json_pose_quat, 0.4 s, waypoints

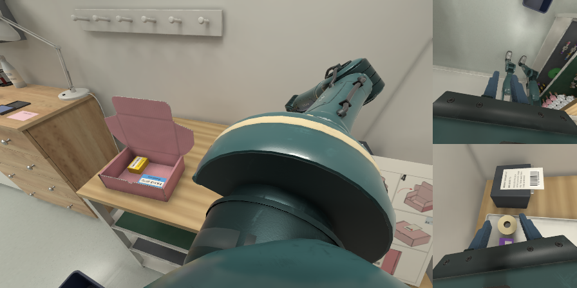R -105 -815 960, -66 -27 -70, -38 92 1, 60. L 438 273 1022, -24 -2 -97, 8 -100 1, 26. Base. Head -66 39. Camera 64 -78 1403, 32 -71 -63, -91 -41 0
{"right": {"position": [-0.105, -0.815, 0.960], "rotation": [0.383, 0.182, -0.903, 0.073], "gripper": 0.060}, "left": {"position": [0.438, 0.273, 1.022], "rotation": [0.008, 0.992, 0.037, -0.120], "gripper": 0.026}, "base": [0.000, 0.000, 0.000], "head": [-1.150, 0.680]}

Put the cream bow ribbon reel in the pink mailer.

{"right": {"position": [-0.113, -0.819, 0.927], "rotation": [0.289, 0.189, -0.937, 0.054], "gripper": 0.074}}
